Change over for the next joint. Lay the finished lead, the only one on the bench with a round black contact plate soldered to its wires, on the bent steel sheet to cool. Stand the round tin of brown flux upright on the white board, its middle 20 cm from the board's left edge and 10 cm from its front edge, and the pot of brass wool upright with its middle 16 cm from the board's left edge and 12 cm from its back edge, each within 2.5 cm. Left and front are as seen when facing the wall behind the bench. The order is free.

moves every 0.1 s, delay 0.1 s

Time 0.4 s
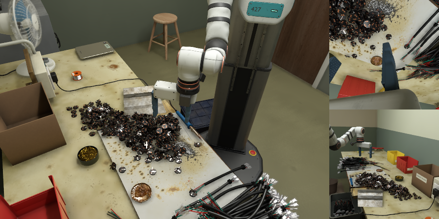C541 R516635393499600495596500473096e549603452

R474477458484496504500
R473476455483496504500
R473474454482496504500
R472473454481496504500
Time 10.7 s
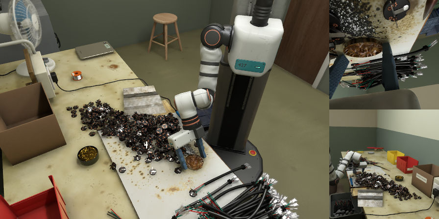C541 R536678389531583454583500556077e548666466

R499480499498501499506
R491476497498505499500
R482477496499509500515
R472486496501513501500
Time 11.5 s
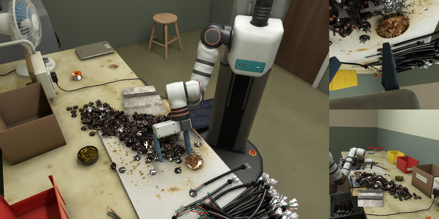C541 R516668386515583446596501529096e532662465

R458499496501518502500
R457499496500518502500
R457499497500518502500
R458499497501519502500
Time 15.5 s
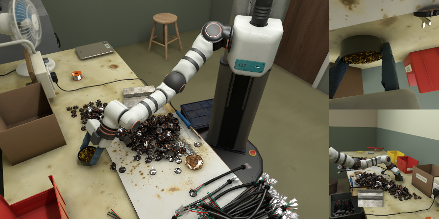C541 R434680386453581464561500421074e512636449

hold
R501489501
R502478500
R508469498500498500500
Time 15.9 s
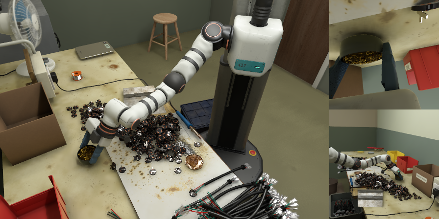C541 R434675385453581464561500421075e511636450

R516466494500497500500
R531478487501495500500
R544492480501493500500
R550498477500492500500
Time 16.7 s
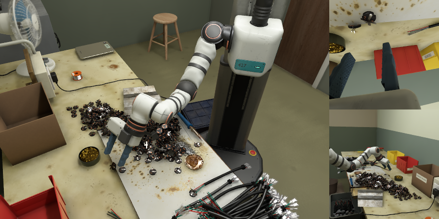C541 R468665371460581456575501433063e526645446

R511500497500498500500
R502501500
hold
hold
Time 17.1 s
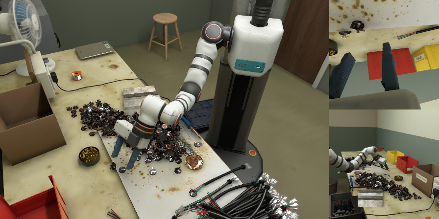C541 R470665370461581456576501435063e527646445

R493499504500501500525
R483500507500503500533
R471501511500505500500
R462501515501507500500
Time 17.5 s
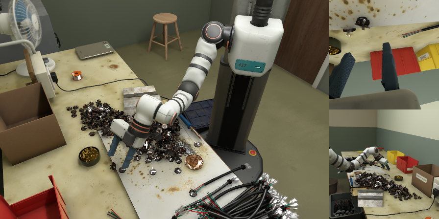C541 R462666372459581458573501431080e523644446

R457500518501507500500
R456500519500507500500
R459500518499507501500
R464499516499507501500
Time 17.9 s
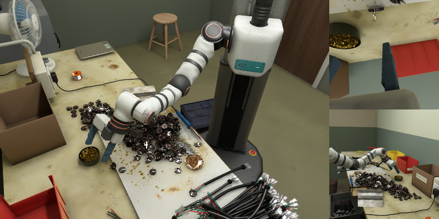C541 R446666379457582462566500425096e516639447

R474498513499505501500
R485499508500503501500
R493499504500502501500
hold
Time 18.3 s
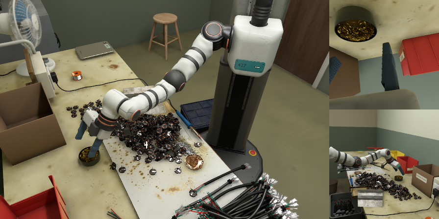C541 R435667384454581464561500421096e511633448

R501499501
hold
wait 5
R503509501
R505518501
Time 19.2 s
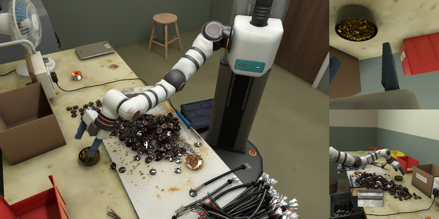C541 R435667384453581464561500421096e511634448

R504522500
R502521500
R502518501
R502514502500500500467
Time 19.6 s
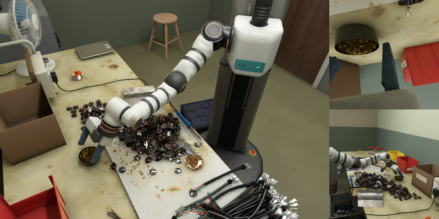C541 R436677383453581464561500421096e513636448

R501507502
R500501502
R500499503
R499499503
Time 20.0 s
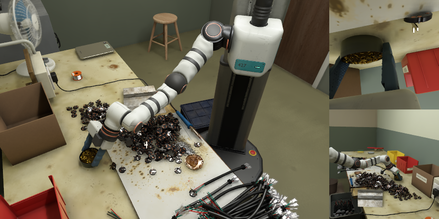C541 R436680384453581464561500421074e513636449

hold
hold
hold
R501489501
R502478500
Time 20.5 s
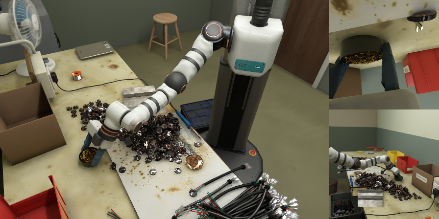C541 R436680384454581464561500421074e512636449

R508469497500499500500
R516466494500497500500
R531476487500495500500
R544490481500493500500
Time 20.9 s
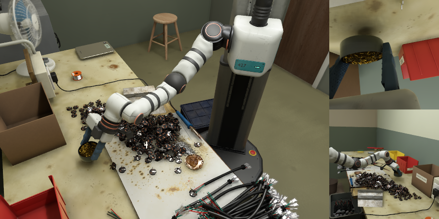C541 R440667382454581463563500422074e514638449

R550497478500491500500
R552498478500491500500
R552498479500491500500
R552498480500491500500
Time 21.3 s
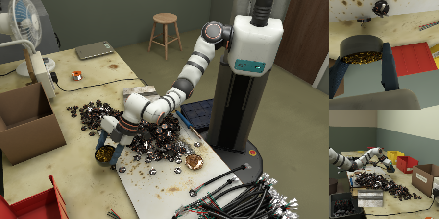C541 R461666373459581458572501430074e524645446

R552498480499491500500
R552497480499491500500
R553497481500491499500
R553497481500491499500
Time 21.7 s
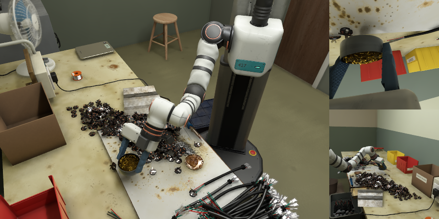C541 R483665364464581453580501440074e537647442

R551497482500491500500
R548499483500492500500
R536508488500494500500
R522518493499496500500
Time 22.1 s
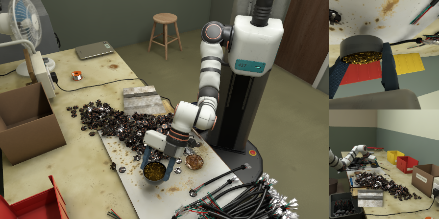C541 R504665356471581449587501450074e549647439

R510522497
R502521501500499500500
R500517502
R501513502
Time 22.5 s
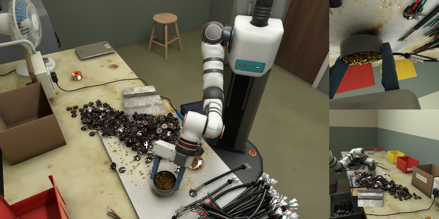C541 R508675355473581448588500453074e550650442

R501507501
hold
R501501501
hold
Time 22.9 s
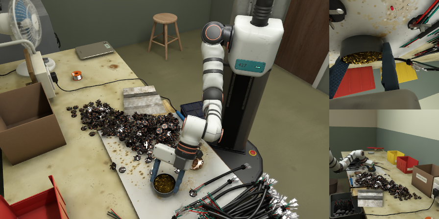C541 R508677355472581448588500453074e550650442

R501501501500500500510
hold
R502500500
hold
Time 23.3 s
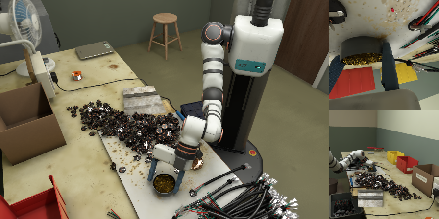C541 R508678355472581448588500453084e550650442

R502498500
hold
hold
R501489500
R502478500500501500486
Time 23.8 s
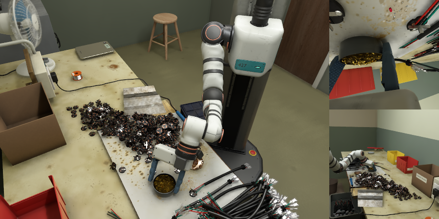C541 R508677355472581448588500453084e550650442

R505470501501501499500
R508470503503502497460
R515481505507505493460
R522495507511508490462
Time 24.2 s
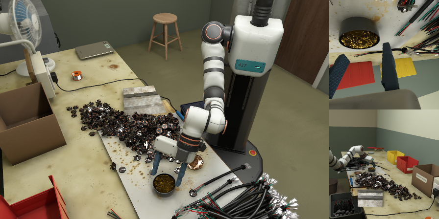C541 R510665355474584452587499450050e551644437

R525501508513508489500
R526502509513508489500
R526502509513509489500
R527502509512509488500
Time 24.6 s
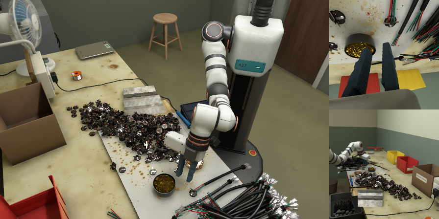C541 R520666358482593469580495440026e553639434

R528501509512509488500
R528501509513509489500
R528501510513509489500
R528501510512508488500
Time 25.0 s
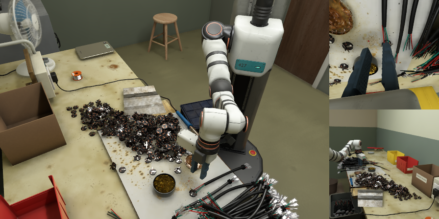C541 R531666362496599489570495428026e554631430

R528501510512508488500
R529501509512509488500
R529500509512510488500
R528500510511509489500
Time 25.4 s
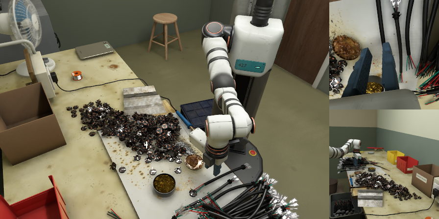C541 R545667366515598508557498418026e553621426

R523500509509507491500
R518499507507505493500
R510499504503503496500
R503499502501501498500
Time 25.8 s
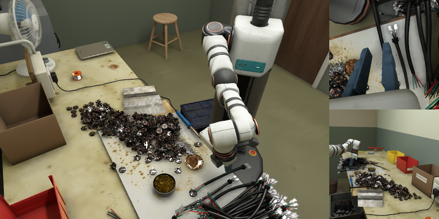C541 R554667369528594518548503412026e553617426

hold
hold
R501508501499501500500
R501517501498502500500
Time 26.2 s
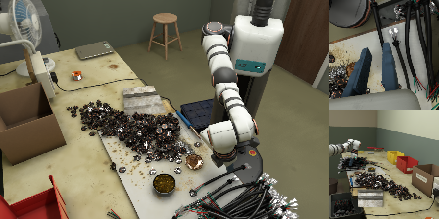C541 R554668369529594518547502412026e553618426

R501522501498502500500
R501522502499502500500
R501518502
R501513502499501501500
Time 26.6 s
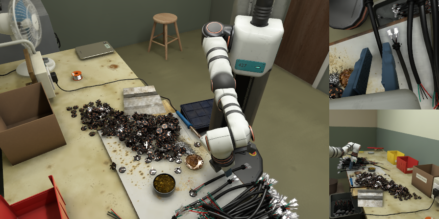C541 R554677370530594516545501411026e553624427

R501507502
R501502501
hold
R501500501500500500474
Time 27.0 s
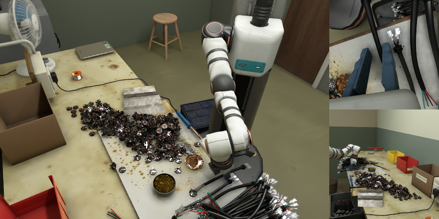C541 R554680370530594515544500410026e554626428

hold
hold
hold
hold
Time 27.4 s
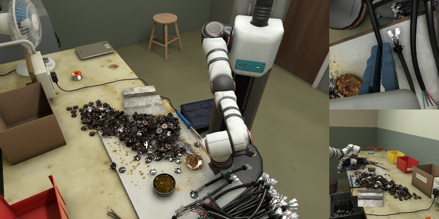C541 R554680370530594515544500410007e554626428

hold
R500500502
hold
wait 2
R501497501
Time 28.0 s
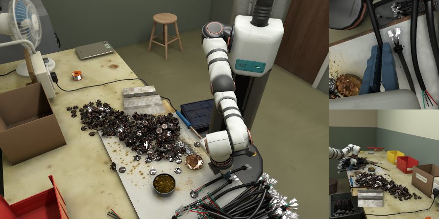C541 R554680370530594515544500410007e554627428

R501493501e500492500
R501487501e500486500
R501482501e499482500
R501478501e500481500
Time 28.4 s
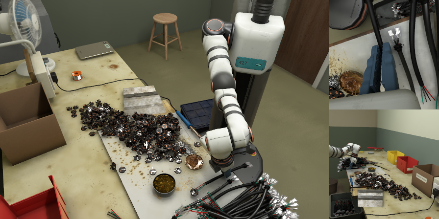C541 R554676370530594515544500410007e554624428

R501474501e500480500
R501475501e500479500
R501478501e499479500
R501480501e499479500
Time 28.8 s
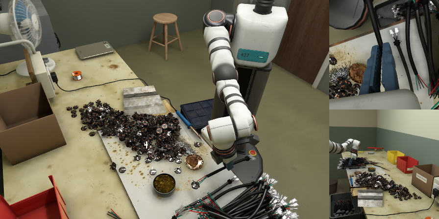C541 R554664370530594515544500410007e554613428

R500480501e499479500
R500479501e499479500
R501478501e500479500
R501478501e500478500
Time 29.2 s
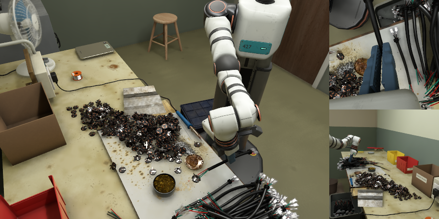C541 R554655370530594515544500410007e554603428

R501478501e500478500
R501478500e499478500
R501481500e499480500
R501482501e500482500
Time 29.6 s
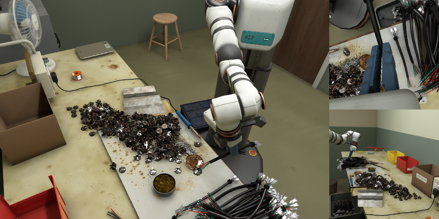C541 R554646370530594515544500410007e554594428

R501481501e500482500
R501481501e500481500
R501481501e500481500
R501481501e500481500
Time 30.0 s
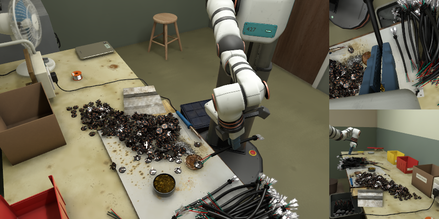C541 R554639370530594515544500410007e554588428

R501482501e500481500
R501480501e500481500
R501481501e500481500
R501481501e500481500
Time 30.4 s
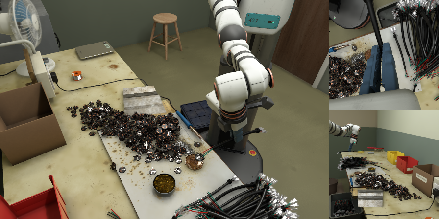C541 R554630370530594515544500410007e554580428

R501482501e500481500
R501486501e499481500
R501492501e499486500
Re499494500
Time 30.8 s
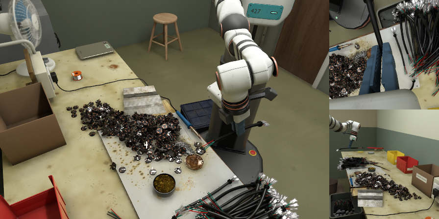C541 R554624370530594515544500410007e554570428

hold
hold
hold
R500499502
R494505505499497500500
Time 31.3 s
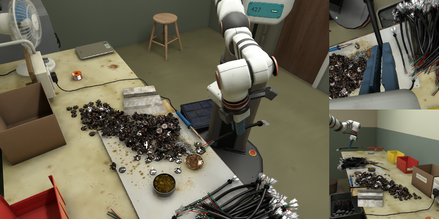C541 R554624370530594515544500410007e554570428

R487513509498494500500
R477522515497491501500
R469529521496489503500
R467531526496487503500
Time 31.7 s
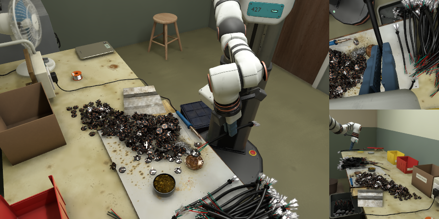C541 R546631375528595515554497416007e551581433

R466530529496486504500
R466529532497486505500
R466527534497487504500
R467524536497487504500
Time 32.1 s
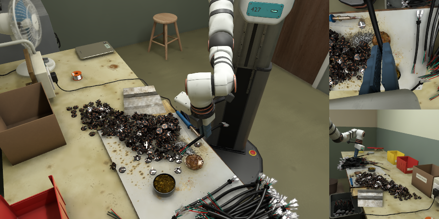C541 R531645388519597514570496429007e547595444

R467522538498486504500
R468519540498486504500
R469517541499486503500
R471514543500486503500
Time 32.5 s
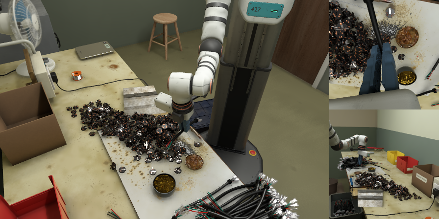C541 R516654405512598514584498446007e542606458

R471511545500486503500
R472509546501485503500
R473507547502485503500
R474505548502486502500
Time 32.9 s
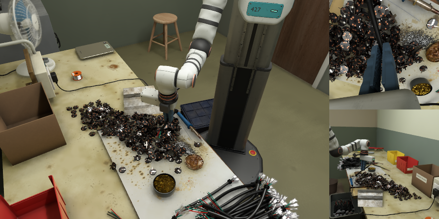C541 R504659422505599516593501463007e536610472

R474504549503485502500
R475503549504485502500
R475503549504485501500
R476503549505485501500
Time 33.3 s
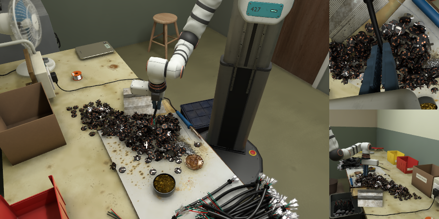C541 R491661447497598521599505489007e522607498

R477503550505484501500
R480502548505484500500
R481502546505485499500
R480503546505485500500
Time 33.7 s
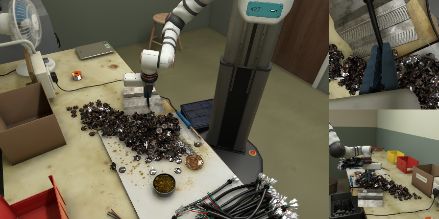C541 R481663468491596527599505514007e509591517

R479505545505485500500
R480509538504487500500
R481512528503489500500
R490516516502493500500
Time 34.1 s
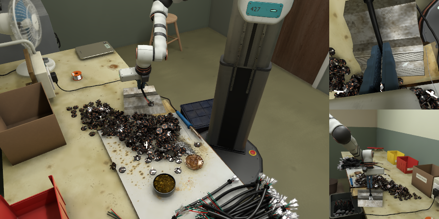C541 R472667486486594530594503534007e501575522

R500519506
R507517499500499499500
R510513497
R507507497
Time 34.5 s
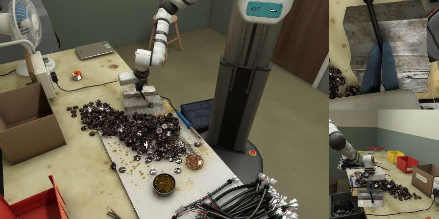C541 R472674489486594531592501539007e510588523

hold
hold
hold
R501500500500500499512
R502500500
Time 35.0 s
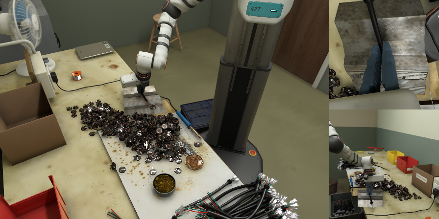C541 R473675489487594530592501539007e510588522

R502500500501500500500
R502499500
hold
hold
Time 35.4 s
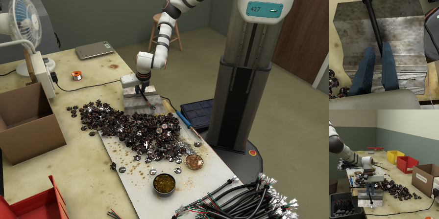C541 R474675489487594531592500539019e511589522

hold
hold
hold
R500500498
